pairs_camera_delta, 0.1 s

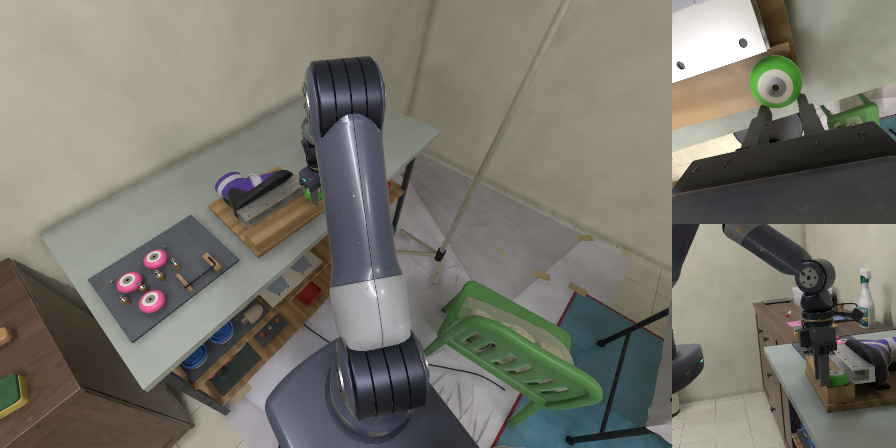R -44 -78 896, -1 63 78, 70 -55 45, 36. Base. Camera 720, 1 -63 -78

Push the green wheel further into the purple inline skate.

position x=-12 y=-10 z=+8 rotation rx=+0.1 ry=-0.1 rz=+0.0 grip=-1 | base forward=+0 left=+0 turn_left=+0.0
